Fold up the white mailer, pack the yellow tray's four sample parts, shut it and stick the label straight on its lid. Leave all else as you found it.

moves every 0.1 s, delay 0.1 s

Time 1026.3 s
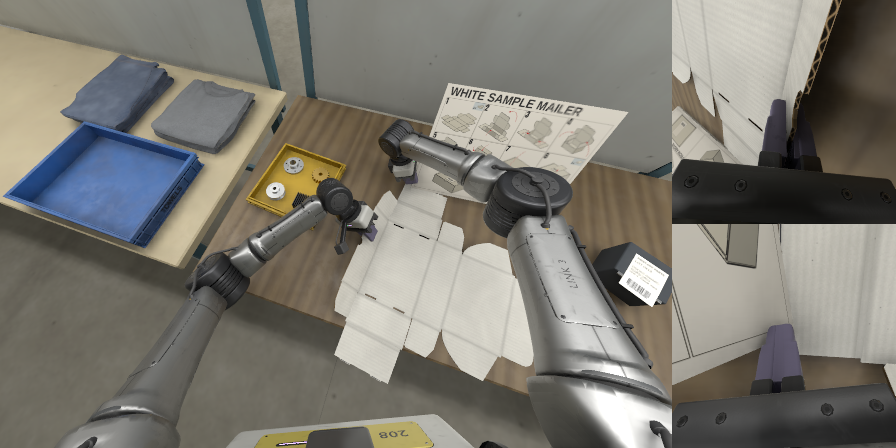C565 R562653358548587486475498403000e583587300 L527651310560576474432565533003e435628272 E496566

hold
hold
hold
hold
hold
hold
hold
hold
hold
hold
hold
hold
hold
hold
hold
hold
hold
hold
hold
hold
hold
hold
L494503494
hold
hold
hold
hold
hold
hold
hold
hold
hold
hold
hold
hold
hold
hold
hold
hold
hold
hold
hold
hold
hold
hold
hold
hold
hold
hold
L494503494
hold
hold
hold
hold
hold
hold
hold
hold
hold
hold
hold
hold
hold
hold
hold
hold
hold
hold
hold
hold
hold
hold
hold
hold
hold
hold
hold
L494503494
hold
hold
hold
hold
hold
hold
hold
hold
hold
hold
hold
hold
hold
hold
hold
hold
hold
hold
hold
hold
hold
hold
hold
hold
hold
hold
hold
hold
L494503494
hold
hold
hold
hold
hold
hold
hold
hold
hold
hold
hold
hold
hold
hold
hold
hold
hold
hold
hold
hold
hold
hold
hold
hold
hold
L494503493
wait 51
L494503494
hold
hold
hold
hold
hold
hold
hold
hold
hold
hold
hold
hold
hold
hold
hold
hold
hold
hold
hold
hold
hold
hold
L494503493
hold
hold
hold
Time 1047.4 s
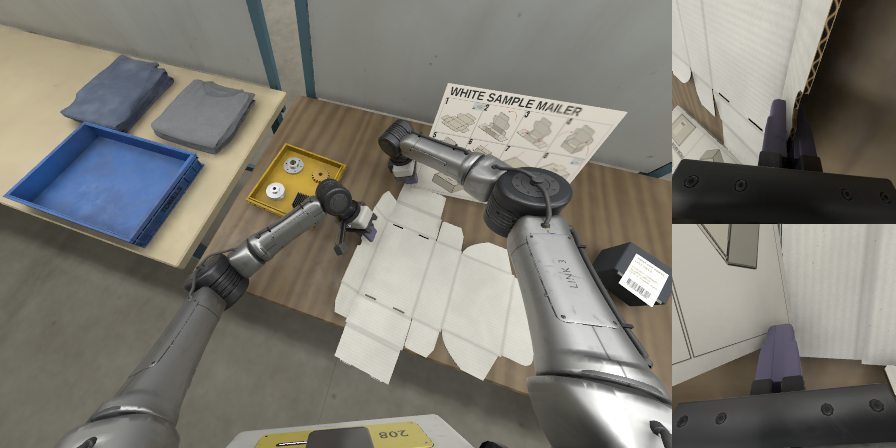C565 R562653358548587486475498403000e583587300 L526651309560576474432565533003e434628272 E496566

hold
hold
hold
hold
hold
hold
hold
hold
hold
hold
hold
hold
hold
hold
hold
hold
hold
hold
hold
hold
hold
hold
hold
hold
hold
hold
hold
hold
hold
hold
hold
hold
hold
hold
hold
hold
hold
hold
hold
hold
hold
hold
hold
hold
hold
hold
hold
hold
L494503494
hold
hold
hold
hold
hold
hold
hold
hold
hold
hold
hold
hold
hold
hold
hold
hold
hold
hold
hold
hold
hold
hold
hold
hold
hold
L493503493
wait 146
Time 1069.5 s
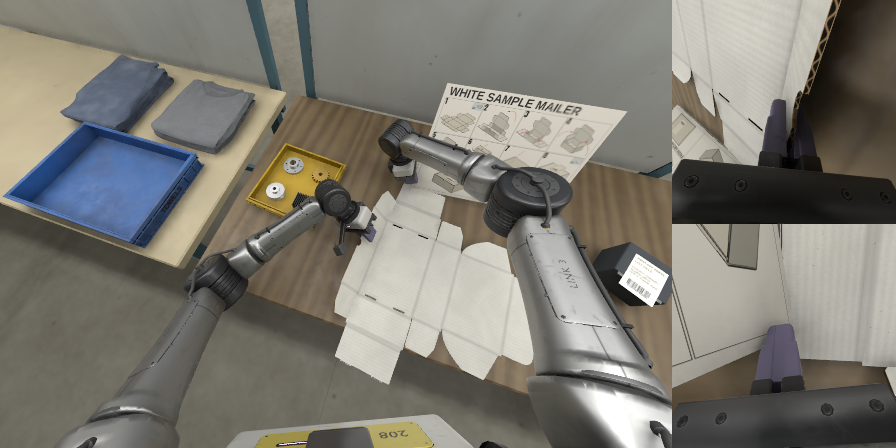C565 R562653358548587486475498403000e583587300 L526651309561575475432566533003e434628271 E496566

hold
hold
hold
hold
hold
hold
hold
hold
hold
hold
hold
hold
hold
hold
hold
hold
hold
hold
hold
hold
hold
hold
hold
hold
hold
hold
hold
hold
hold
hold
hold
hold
L493503493
hold
hold
hold
hold
hold
hold
hold
hold
hold
hold
L493503494
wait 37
L493502494
hold
hold
L492503494499499502500
hold
hold
hold
hold
hold
hold
hold
hold
hold
hold
hold
hold
hold
hold
hold
hold
hold
hold
L493503494500498502500
hold
hold
hold
hold
hold
hold
hold
hold
hold
hold
hold
hold
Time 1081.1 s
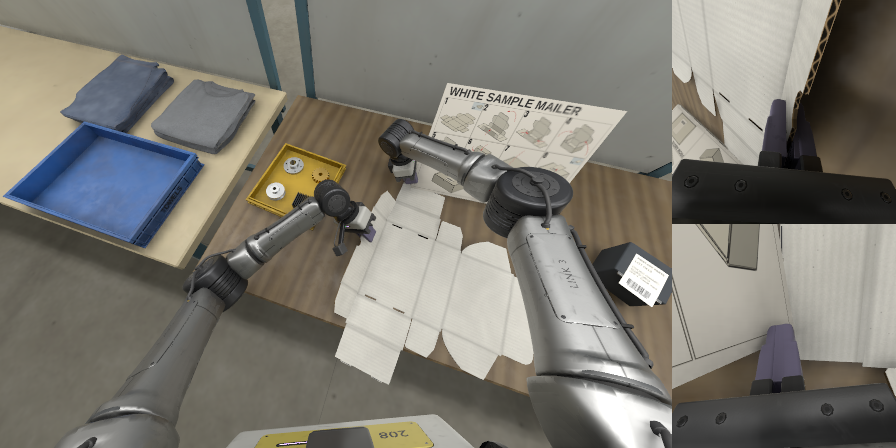C565 R562653358548587486475498403000e583587300 L526651309561575475432566532003e433629271 E496566

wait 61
L493503494
hold
L493503494499497502500
hold
hold
hold
hold
hold
hold
hold
hold
hold
hold
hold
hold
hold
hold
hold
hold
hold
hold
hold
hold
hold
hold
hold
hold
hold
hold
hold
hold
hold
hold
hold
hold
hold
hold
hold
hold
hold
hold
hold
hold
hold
L493503494
hold
hold
hold
hold
hold
hold
hold
hold
hold
hold
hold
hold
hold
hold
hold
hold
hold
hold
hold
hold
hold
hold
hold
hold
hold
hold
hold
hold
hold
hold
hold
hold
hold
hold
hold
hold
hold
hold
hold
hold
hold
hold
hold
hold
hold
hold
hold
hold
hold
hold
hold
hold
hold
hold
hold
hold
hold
L493503494
hold
hold
hold
hold
hold
hold
hold
hold
hold
hold
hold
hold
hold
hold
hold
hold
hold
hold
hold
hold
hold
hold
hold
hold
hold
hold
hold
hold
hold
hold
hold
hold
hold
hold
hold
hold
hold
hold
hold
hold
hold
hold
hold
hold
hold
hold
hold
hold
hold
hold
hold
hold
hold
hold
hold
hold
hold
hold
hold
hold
L493503494
hold
hold
hold
hold
hold
hold
hold
hold
hold
hold
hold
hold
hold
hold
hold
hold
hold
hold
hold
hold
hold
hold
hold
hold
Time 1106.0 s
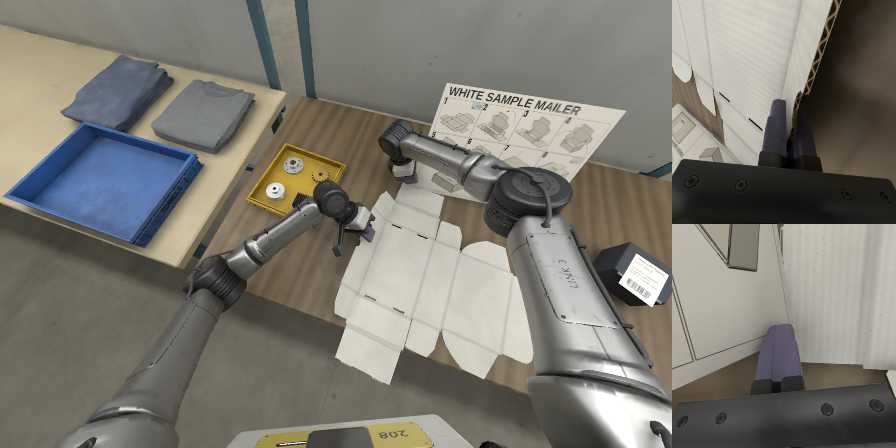C565 R562653358548587486475498403000e583587300 L525651309562575475432566532003e433629271 E496566

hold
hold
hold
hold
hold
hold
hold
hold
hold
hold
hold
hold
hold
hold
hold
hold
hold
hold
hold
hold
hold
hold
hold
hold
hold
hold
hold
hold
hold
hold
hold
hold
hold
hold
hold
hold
L493503494
hold
hold
hold
hold
hold
hold
L493503494499497503500
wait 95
L493503494
hold
hold
hold
hold
hold
hold
hold
hold
hold
hold
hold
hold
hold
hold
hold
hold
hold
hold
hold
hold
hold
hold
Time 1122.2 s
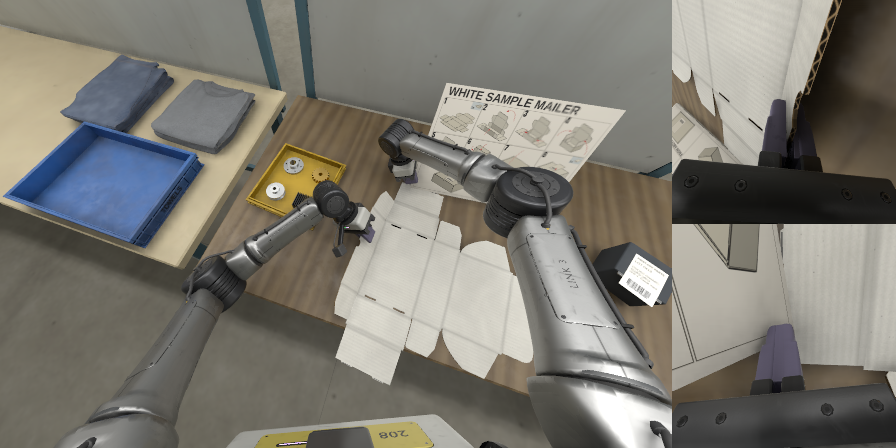C565 R562653358548587486475498403000e583587300 L525651309561575476432566531003e432629271 E496566

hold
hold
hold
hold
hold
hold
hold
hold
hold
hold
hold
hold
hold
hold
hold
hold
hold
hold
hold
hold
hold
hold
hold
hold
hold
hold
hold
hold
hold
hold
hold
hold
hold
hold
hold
L493503494499497502500
hold
hold
hold
hold
hold
hold
hold
hold
hold
hold
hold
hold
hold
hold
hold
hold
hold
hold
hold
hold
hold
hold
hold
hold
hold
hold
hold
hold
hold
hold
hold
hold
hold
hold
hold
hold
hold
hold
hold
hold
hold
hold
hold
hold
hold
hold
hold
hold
L493503494
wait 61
L493502494
hold
hold
hold
hold
hold
hold
hold
hold
hold
hold
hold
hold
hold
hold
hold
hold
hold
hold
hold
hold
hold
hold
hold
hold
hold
L493503494
hold
hold
hold
hold
hold
hold
hold
hold
hold
hold
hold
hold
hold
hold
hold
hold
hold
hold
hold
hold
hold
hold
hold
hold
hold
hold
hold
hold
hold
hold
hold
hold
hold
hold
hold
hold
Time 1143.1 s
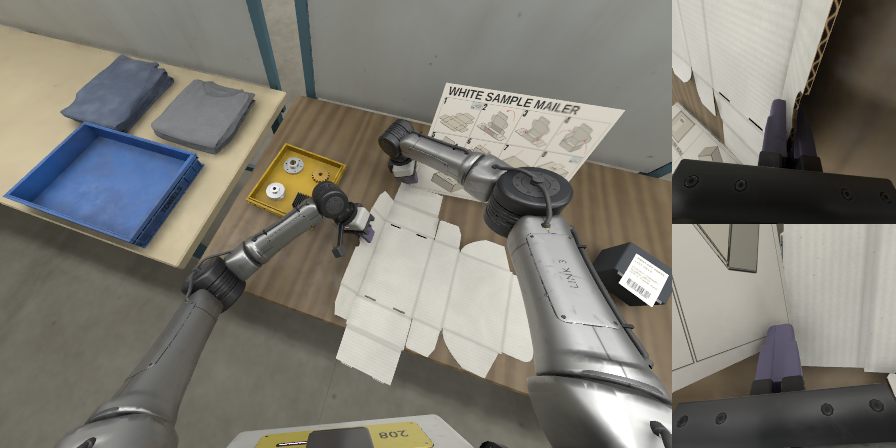C565 R562653358548587486475498403000e583587300 L525651309562575476431566531003e432629270 E496566

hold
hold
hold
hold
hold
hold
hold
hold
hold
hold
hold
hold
L493503494
hold
hold
hold
hold
hold
hold
hold
hold
hold
hold
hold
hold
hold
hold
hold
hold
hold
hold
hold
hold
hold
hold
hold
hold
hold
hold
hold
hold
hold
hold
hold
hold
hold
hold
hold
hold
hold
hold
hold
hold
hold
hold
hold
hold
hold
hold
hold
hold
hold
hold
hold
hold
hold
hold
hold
L493503494499497502500
hold
hold
hold
hold
hold
hold
hold
hold
hold
hold
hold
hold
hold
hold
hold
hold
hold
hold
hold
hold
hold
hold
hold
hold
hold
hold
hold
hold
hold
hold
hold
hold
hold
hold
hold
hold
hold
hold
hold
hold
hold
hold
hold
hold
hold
L493503494
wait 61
L493503494
hold
hold
hold
hold
hold
hold
hold
hold
hold
hold
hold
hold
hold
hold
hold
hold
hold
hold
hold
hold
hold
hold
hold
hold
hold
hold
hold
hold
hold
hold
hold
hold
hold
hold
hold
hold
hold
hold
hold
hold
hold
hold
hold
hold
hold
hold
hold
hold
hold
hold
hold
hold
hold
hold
L493502494
hold
hold
hold
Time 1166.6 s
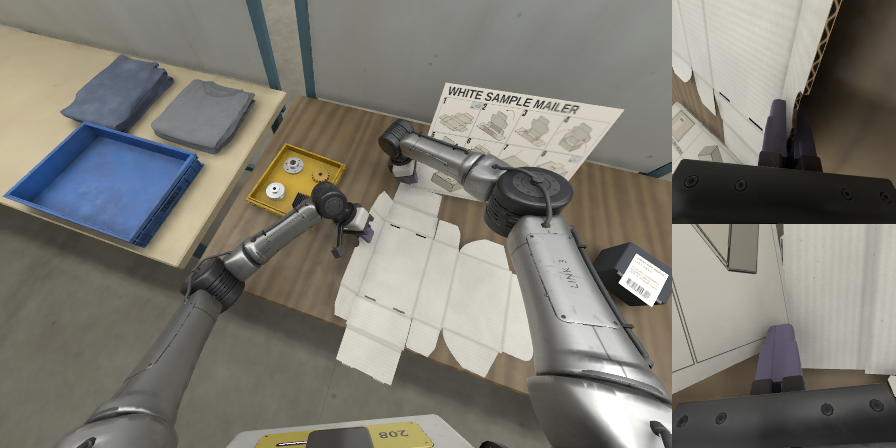C565 R562653358547587486475498403000e583587300 L524651309562575477432566530003e431629270 E496566

hold
hold
hold
hold
hold
hold
L492503494
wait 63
L493503494499497503500
hold
hold
hold
hold
hold
hold
hold
hold
hold
hold
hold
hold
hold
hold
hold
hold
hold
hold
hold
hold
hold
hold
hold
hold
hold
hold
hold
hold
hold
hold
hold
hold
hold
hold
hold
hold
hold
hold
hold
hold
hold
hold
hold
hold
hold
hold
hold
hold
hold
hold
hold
L492503494
hold
hold
hold
hold
hold
hold
hold
hold
hold
hold
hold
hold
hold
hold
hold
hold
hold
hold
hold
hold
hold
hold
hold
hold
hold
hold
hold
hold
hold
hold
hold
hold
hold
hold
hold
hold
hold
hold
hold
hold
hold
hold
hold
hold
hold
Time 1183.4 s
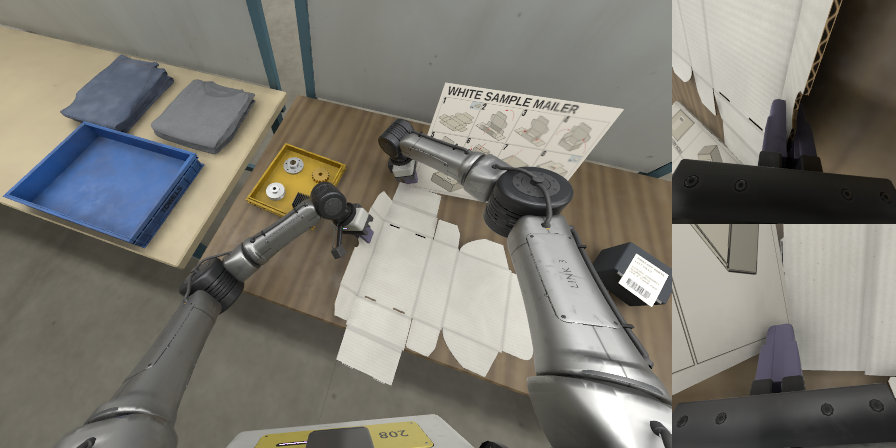C565 R562653358547587486475498403000e583587300 L524651308562575477431566530003e431630270 E496566

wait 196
L492502494499497502500
hold
hold
L493503494
hold
hold
hold
hold
hold
hold
hold
hold
hold
hold
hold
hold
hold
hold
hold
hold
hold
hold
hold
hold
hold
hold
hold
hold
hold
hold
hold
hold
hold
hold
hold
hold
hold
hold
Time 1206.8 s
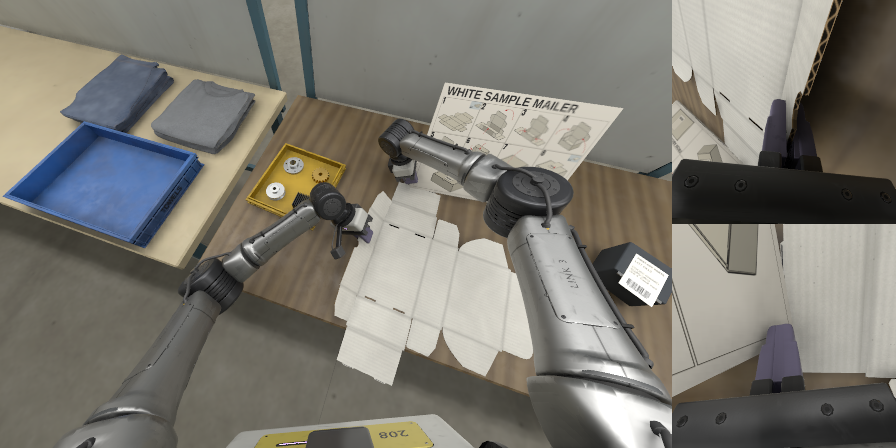C565 R562653358547587486475498403000e583586300 L524651308563575478431566529003e431630270 E496566

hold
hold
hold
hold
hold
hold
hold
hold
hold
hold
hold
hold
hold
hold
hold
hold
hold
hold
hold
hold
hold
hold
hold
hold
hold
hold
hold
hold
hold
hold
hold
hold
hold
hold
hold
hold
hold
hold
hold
L492503494
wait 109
L493502494499497503500
hold
hold
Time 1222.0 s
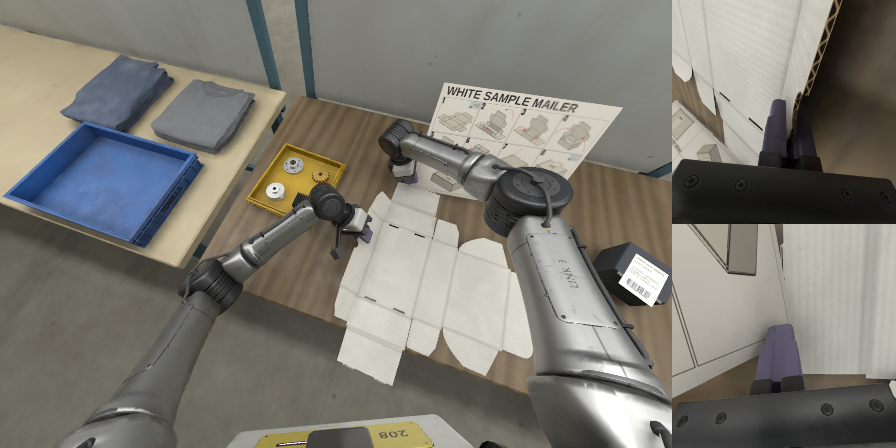C565 R562653358547587486475498403000e583586300 L524651308562575478431566529003e430630269 E496566

hold
hold
hold
hold
hold
hold
hold
hold
hold
hold
hold
hold
hold
hold
hold
L492503495
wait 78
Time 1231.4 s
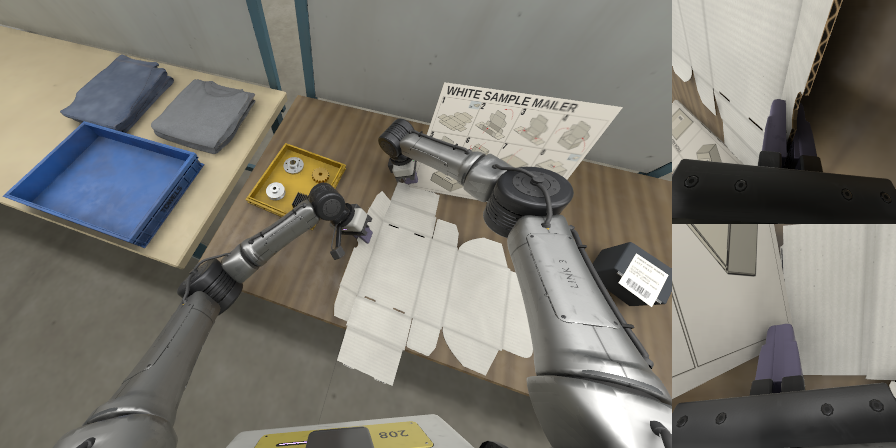C565 R562653358547587486475498403000e583586300 L523651308563575478431566529003e430630269 E496566

hold
hold
hold
hold
hold
hold
hold
hold
hold
L493502494
hold
hold
hold
hold
hold
hold
hold
hold
hold
hold
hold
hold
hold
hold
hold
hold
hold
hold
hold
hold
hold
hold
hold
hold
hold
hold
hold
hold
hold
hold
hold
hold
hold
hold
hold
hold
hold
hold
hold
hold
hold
L492503494
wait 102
L493503494499497503500
hold
hold
hold
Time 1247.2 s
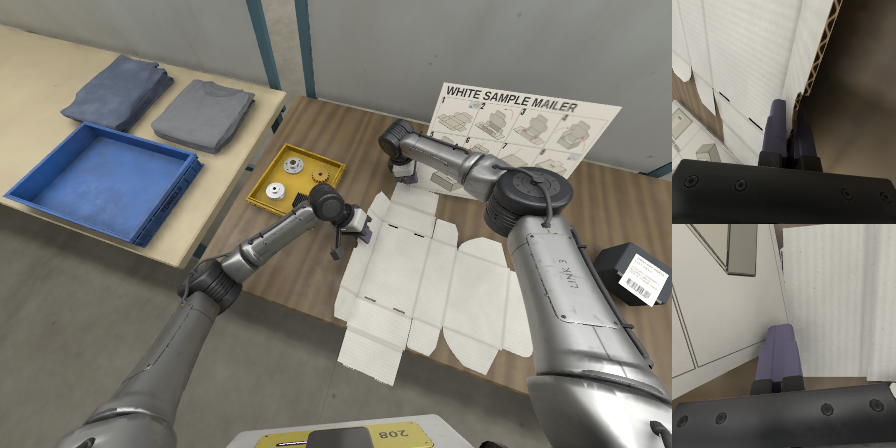C565 R562653358547587486475498403000e583587300 L523651308562575479430566528003e430630269 E496566

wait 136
L493502494
hold
hold
hold
hold
hold
hold
hold
hold
hold
hold
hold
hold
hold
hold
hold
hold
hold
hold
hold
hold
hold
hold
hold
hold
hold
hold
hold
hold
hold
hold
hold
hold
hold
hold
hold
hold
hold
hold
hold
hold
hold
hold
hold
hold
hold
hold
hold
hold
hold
L493503494
hold
hold
hold
hold
hold
hold
hold
hold
hold
hold
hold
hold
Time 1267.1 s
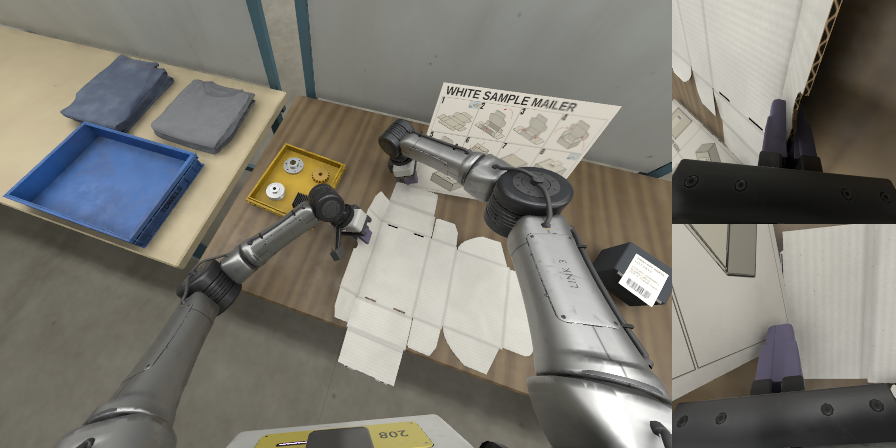C565 R562653358547587486475498403000e583587300 L523651308563575479430566528003e429630269 E496566

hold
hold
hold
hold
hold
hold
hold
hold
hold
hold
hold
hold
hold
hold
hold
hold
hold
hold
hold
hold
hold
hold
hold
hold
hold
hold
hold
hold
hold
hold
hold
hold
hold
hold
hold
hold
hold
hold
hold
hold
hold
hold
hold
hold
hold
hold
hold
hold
L493503494499497502500
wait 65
L493503494
hold
hold
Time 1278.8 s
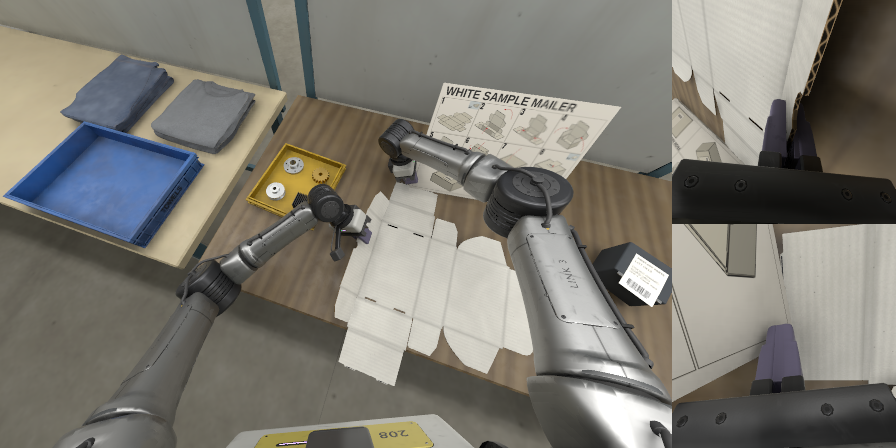C565 R562653358547587486475498403000e583587300 L523651308563575480430566527003e429631269 E496566

hold
hold
hold
hold
hold
hold
L493503495
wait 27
L493503495
hold
hold
hold
hold
hold
hold
hold
hold
hold
hold
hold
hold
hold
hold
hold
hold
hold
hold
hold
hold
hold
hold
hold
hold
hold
L493502494
hold
hold
L493503495
hold
hold
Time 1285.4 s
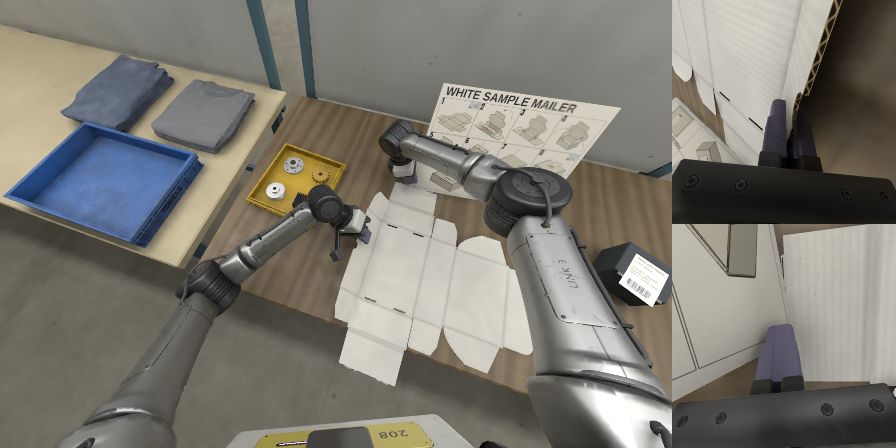C565 R562653358547587486475498403000e583587300 L523651308563575480430566527003e429631268 E496566

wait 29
L493503495
hold
L493503495499498503500
hold
hold
hold
hold
hold
hold
hold
hold
hold
hold
hold
hold
hold
hold
hold
hold
L493502495
hold
hold
hold
hold
hold
hold
hold
hold
hold
hold
hold
L493503495
hold
hold
hold
hold
L493502495499498503500
hold
hold
hold
L493503495
hold
hold
hold
hold
hold
hold
hold
hold
hold
hold
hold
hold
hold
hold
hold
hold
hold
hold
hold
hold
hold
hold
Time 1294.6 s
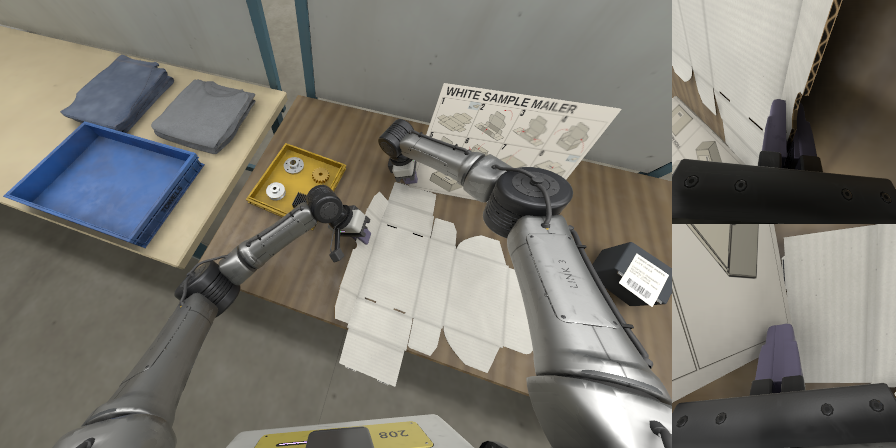C565 R562654359547587486476498403000e583587300 L522651307563575480430566527003e429631268 E496566

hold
L493502495
hold
hold
hold
L493503495
hold
hold
L493503495499497503500
hold
hold
hold
hold
hold
hold
hold
hold
L493503495
hold
hold
hold
hold
hold
hold
hold
hold
hold
hold
L493503495
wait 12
L493503495
hold
hold
hold
hold
hold
hold
hold
hold
hold
hold
L493503495
hold
hold
hold
hold
hold
hold
hold
hold
hold
hold
L493503495
hold
hold
hold
hold
hold
hold
hold
hold
hold
hold
L493503495
hold
hold
hold
hold
hold
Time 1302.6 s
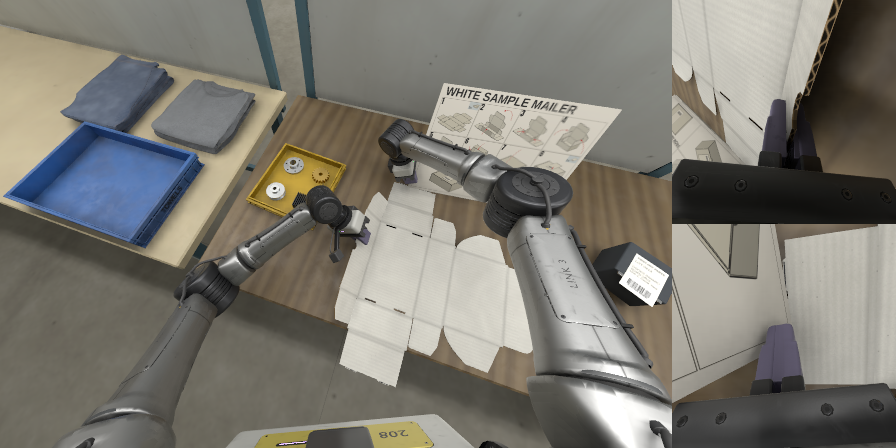C565 R562654359547587487476498403000e583587300 L522651307563575481430566526003e428631268 E496566

hold
hold
hold
hold
hold
L493503495
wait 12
L493503495
hold
hold
hold
hold
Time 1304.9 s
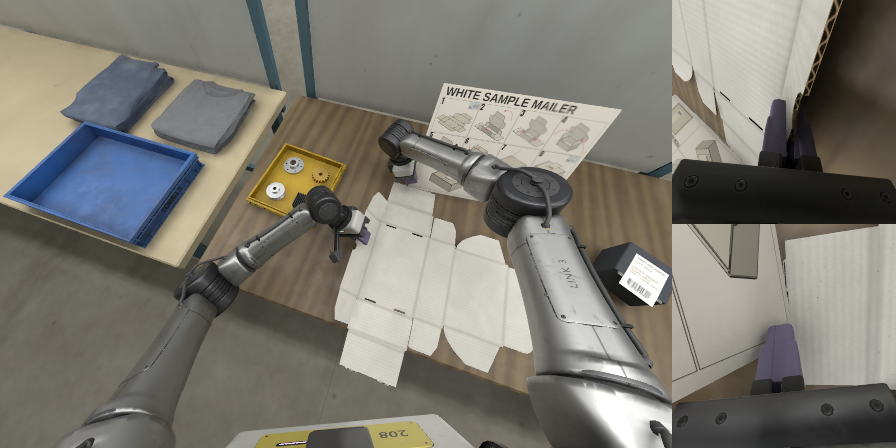C565 R564654359548587487475499403000e583587300 L521652306562576481428565525003e427631267 E496566

hold
L500500501
hold
hold
hold
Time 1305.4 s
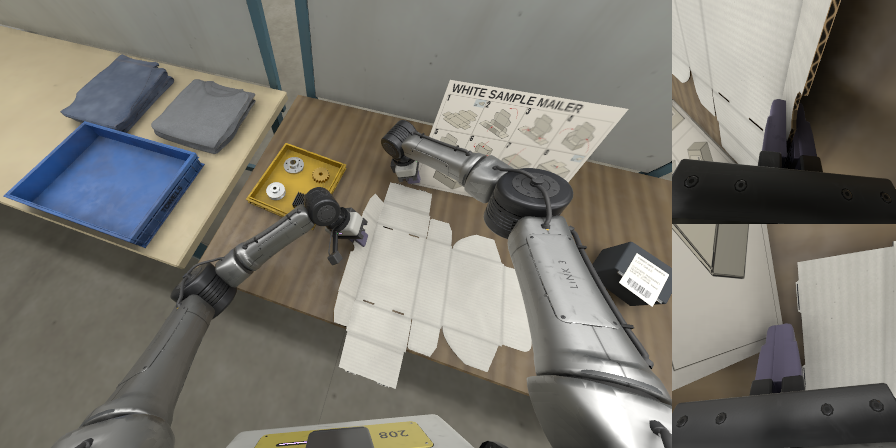C565 R565655359548587488475500403000e583587300 L520652306562576481428565524003e427631267 E496566

hold
hold
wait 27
R504487487502503502510 L500500499500499500513
R508475475506506503515
R515476475511511506500
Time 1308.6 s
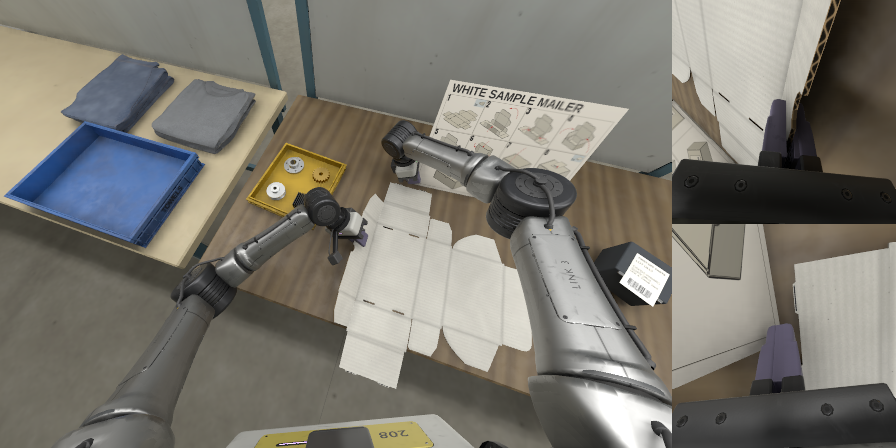C565 R566651356547588488472502404000e593584298 L520652306562576481427565523003e426631267 E496566

R517485481515516509527 L501500501
R517491485517519510500 L501500507
R517493486517519510528 L503499512500501500500
R518493487517519511500 L505499515
R519493489517519511522e537495472 L505499515
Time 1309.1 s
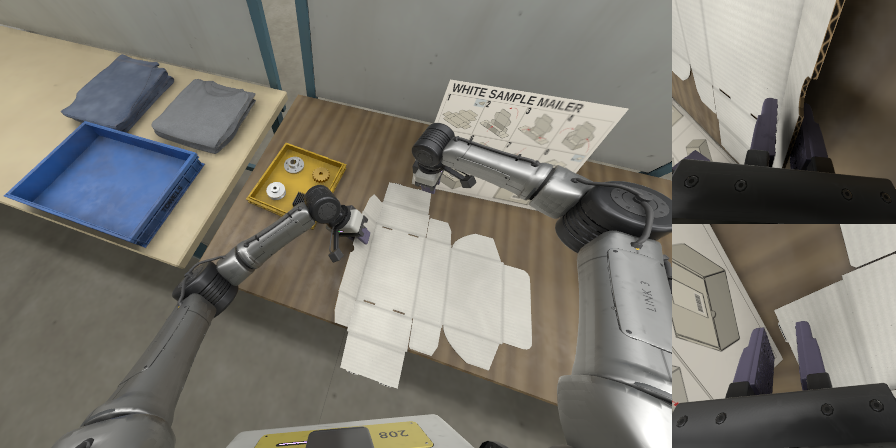C565 R575644346530595504443521421033e617581285 L521652309562576481428565524016e429630270 E496566

R518494489517518510500 L504499515499500500500
R518494489517518510514 L503500514
R519496490517518510500 L503500508
R521498491517519510510 L501500502500500500493
R522500492517519510500 L500500500
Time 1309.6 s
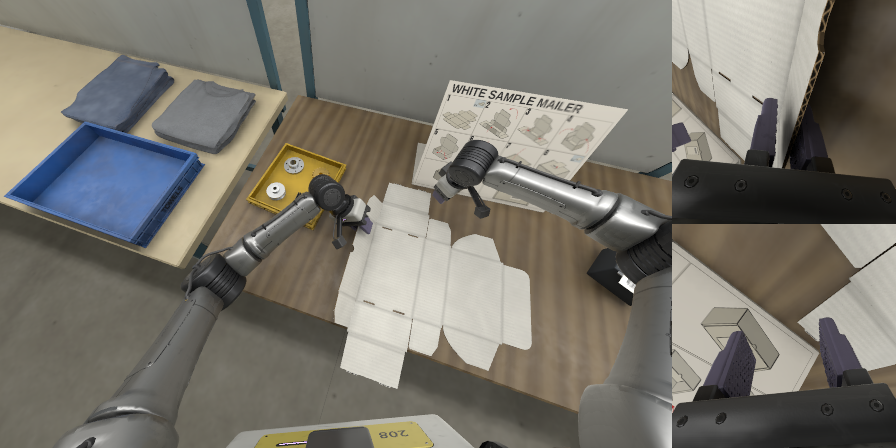C565 R585641341517595527416528454065e634581269 L523652315562576480428565523016e433628272 E496566

R523502493517518510508 L499500500500500500484
R525504494517518510500 L500500500
R526506495517518510508
R527506496518518510500
R527507497518518510509
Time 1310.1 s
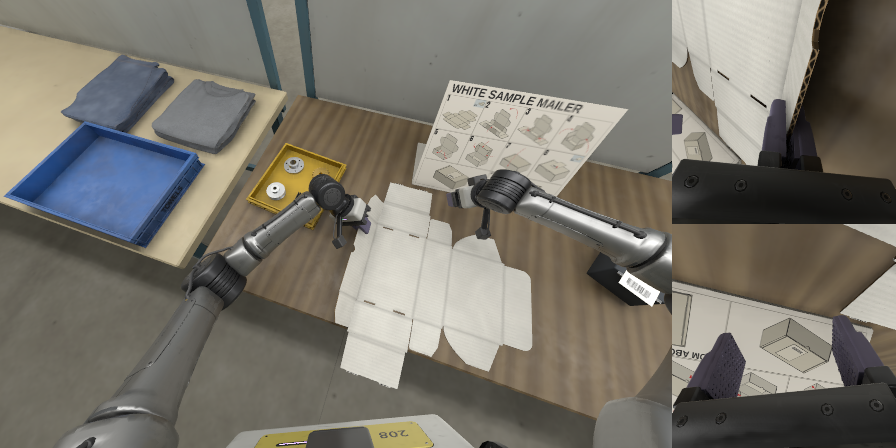C565 R598643337513585552402519495085e644582253 L523652315562576480428565523003e433628272 E496566

R528511499517518510500
R527516504516517510500
R522524513511512507500
R514529520505506503500
R505520516e493508512
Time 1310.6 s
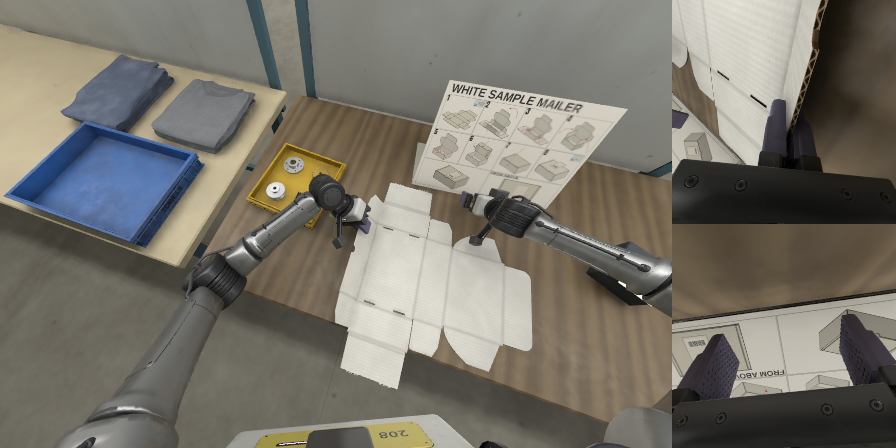C565 R612652341518571568403500525094e645587249 L523652315562576480428565523003e433628272 E496566

R501507506
hold
R500500499500500500500
hold
hold
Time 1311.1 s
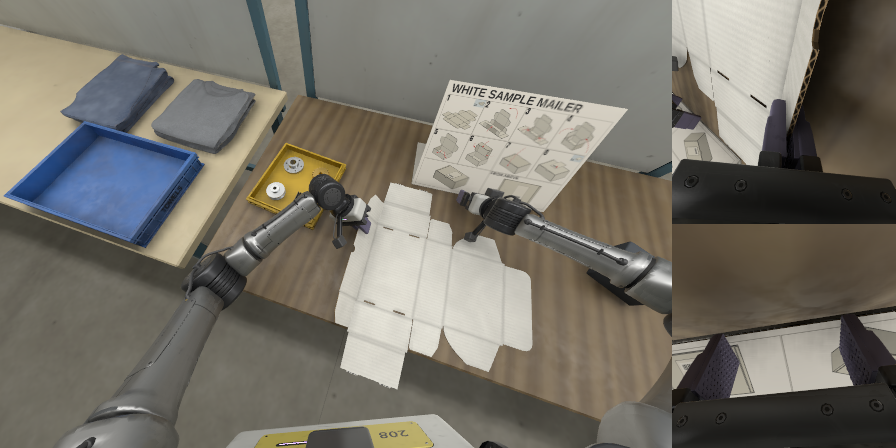C565 R613656343518571568403500526094e644587250 L523652315562576480428565523003e433628272 E496566

hold
hold
R498500507500498500500
R495500513500496500500
R492499516500495500500
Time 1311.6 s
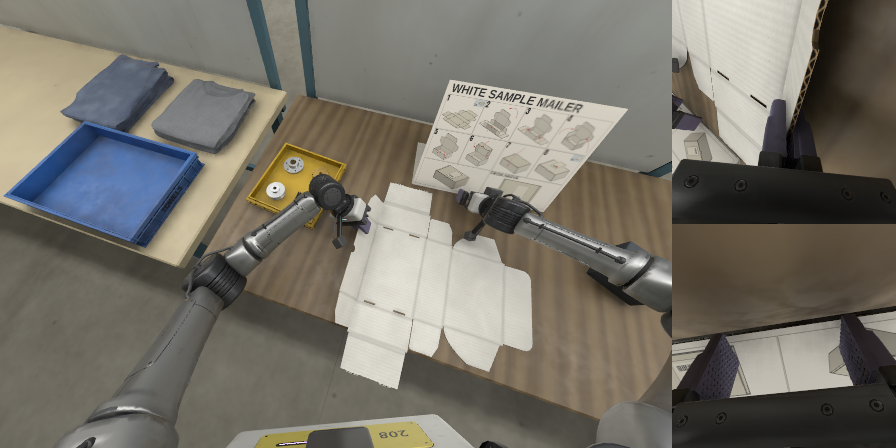C565 R612656346516571569403500523094e643588252 L523652315562576480428565523003e433628272 E496566

R493500515500495500500
R493500515500495500500
R493500515500495500500
R493500516500495500500
R493499512500495500500
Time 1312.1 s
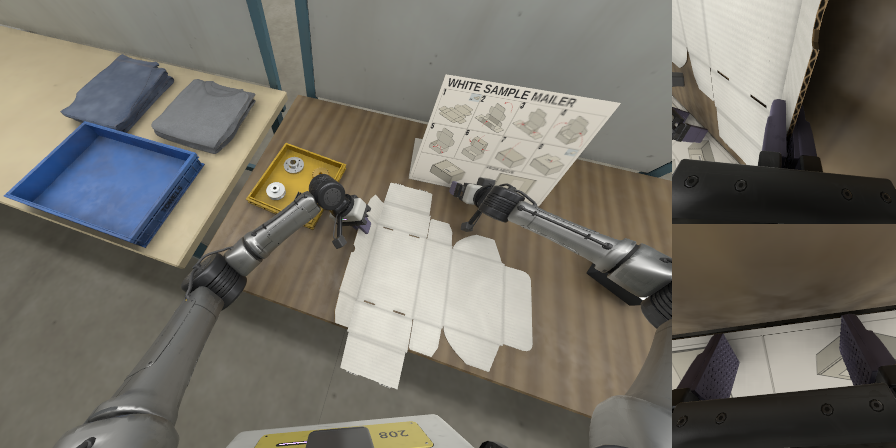C565 R608655355510571570401500514094e640589257 L523652315562576480428565523003e433628272 E496566

R495492492
R498484472
R500479463
R499476464
R497474466
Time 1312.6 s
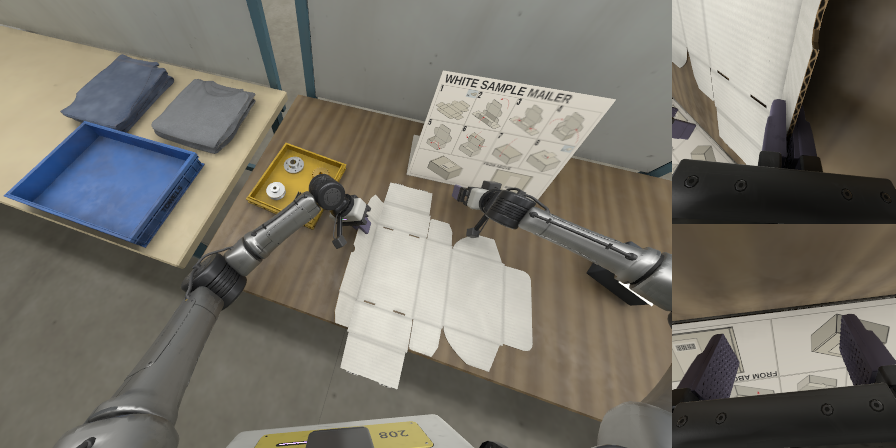C565 R606647342508571570401500511094e646583248 L523652315562576480428565523003e433628272 E496566

R496473467
R496473467
R496473467
R496473467
R497475469
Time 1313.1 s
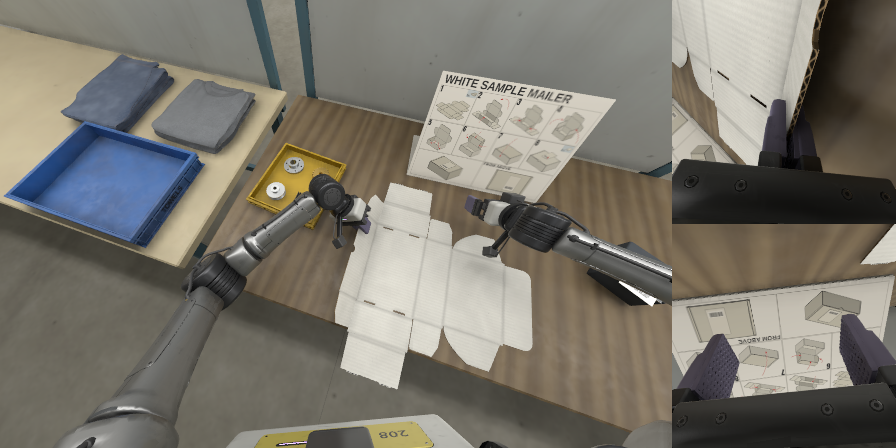C565 R604632324508571570401500511094e652574234 L523652315562576480428565523003e433628272 E496566

R498484481
hold
hold
hold
hold
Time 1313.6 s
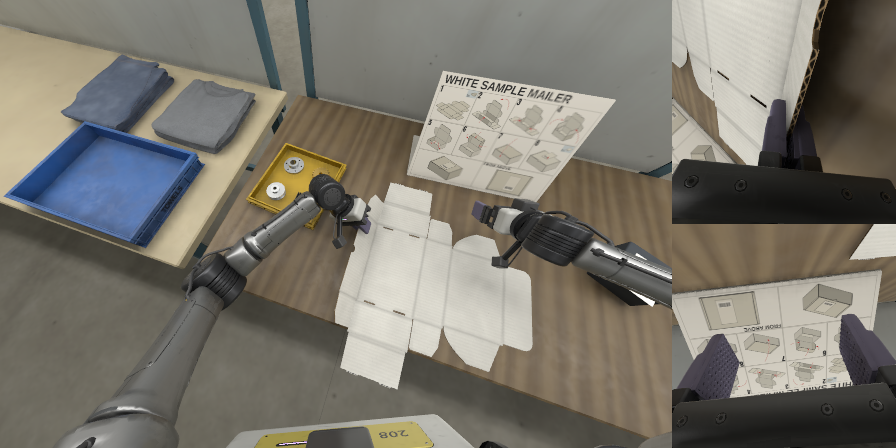C565 R603628319508571570401500511094e653572230 L523652315562576480428565523003e433628272 E496566

Le498496502
L500501500
Re500494502 Le500494499
R500501500e499491503 Le502493497
Re499489503 Le502491496
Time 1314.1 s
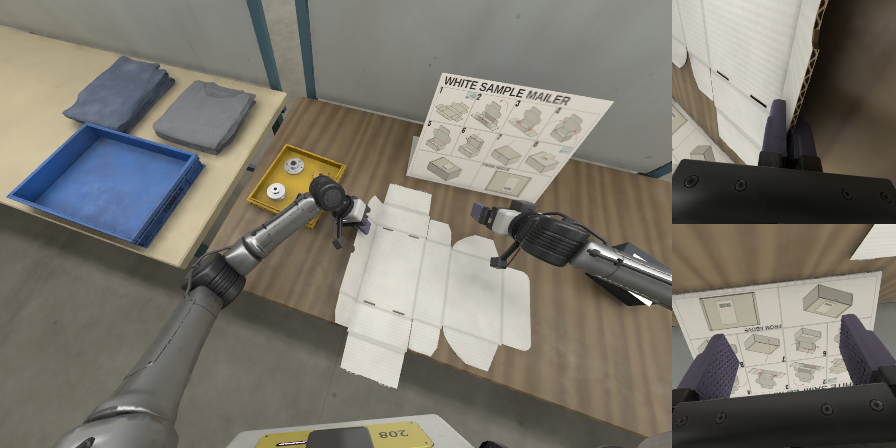C567 R602631317508571570401500512094e651572228 L521655314562576479428565524003e431628271 E496566

Re499490504 Le502490496
Re499488504 Le502488496
Re498487505 Le503487496
Re498487505 Le504486495
Re498487506 Le504485495
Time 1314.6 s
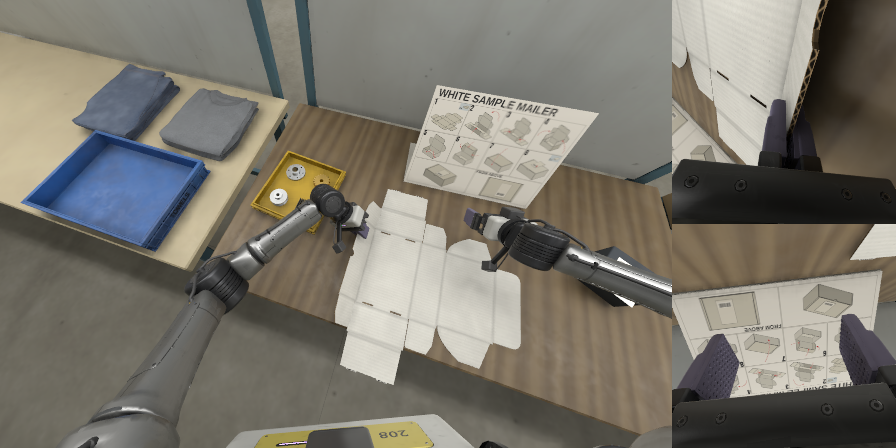C566 R604636317509571570401500512094e652571231 L523660314562576479428565524003e434627269 E496566

Re498487506 Le504484496
R500500500e498487506 Le505484496
Re497487506 Le505484495
Re497487506 Le506484496
Re497487506 Le506484496
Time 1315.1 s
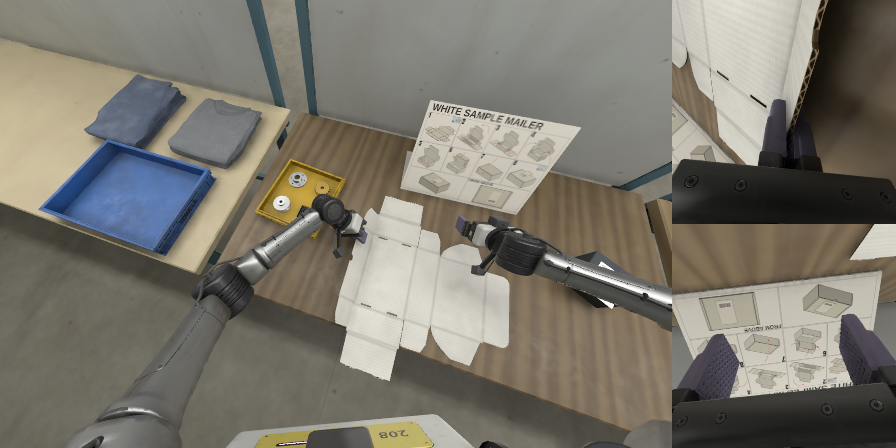C566 R605649319508571570401500512094e652577236 L524673315562576479428565524003e438631267 E496566

Re497489506 Le506484497
Re497490504 Le505486497
R500499500e498491504 Le505488498
Re498493503 L500499500e504490498
Re498494502 Le503491499
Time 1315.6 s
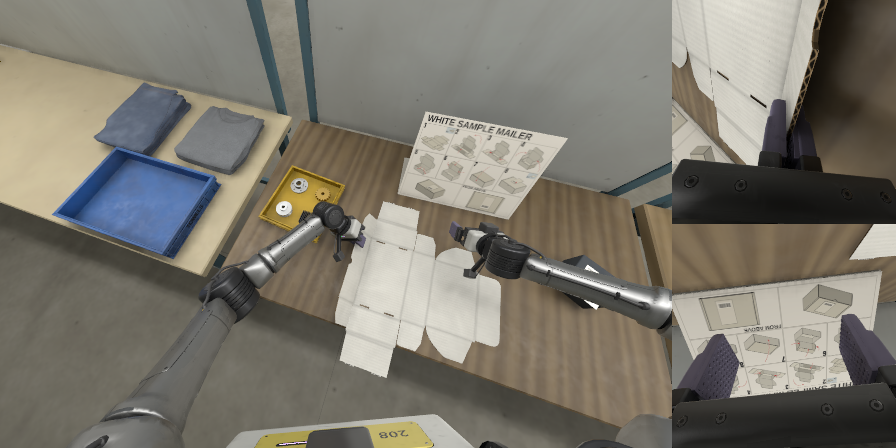C566 R604660315508571570401500512094e649583234 L523684311562576479428565524003e439635262 E496566

hold
R500499500e499497501 Le502496499
L500499500
hold
hold
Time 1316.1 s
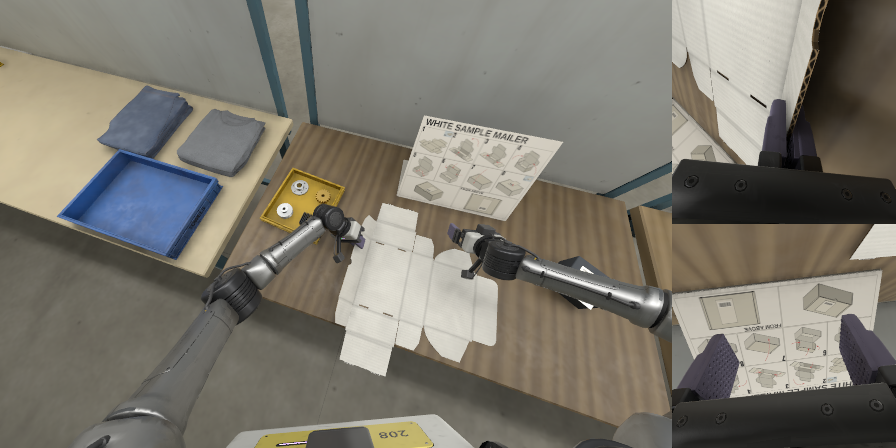C566 R608663320507571570401500510094e654584241 L528686315562576480428565522003e446635264 E496566

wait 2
R500500500
R498500501500499500500 L499500500 B500500499
R497500502 L497500501 B500500497
R495500504500499500500 L495499501500499500500 B500500495
R494500505500499500500 L493499501500498500500 B500500493
R492499506500498500500 L492500501500498500500 B500500491
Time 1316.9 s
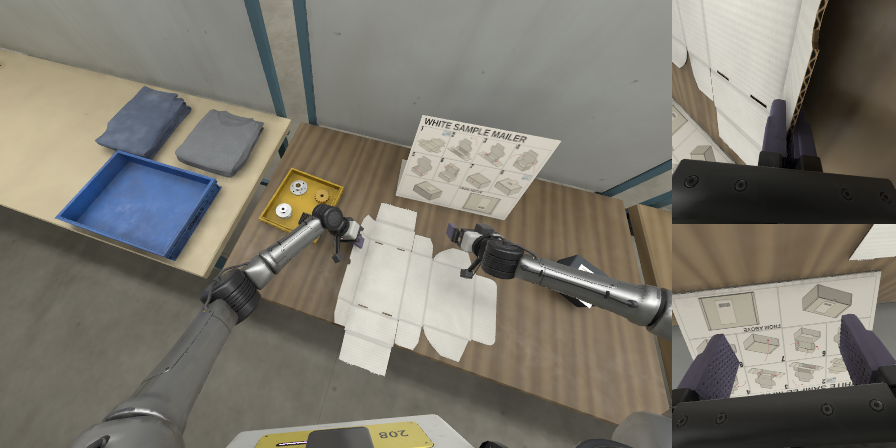C567 R603666315508571570401500512094e648588234 L522689312562576479428565524003e439638263 E496566

R490499508500497500500 L490500501500498500500 B500500488
R488500510500497500500 L489500502500497500500 B500500486
R486500510500497500500 L487500502500497500500 B500500485
R485500511500497500500 L486500502500497500500 B500500484
R484500512500497500500 L485500501500496500500 B500500482
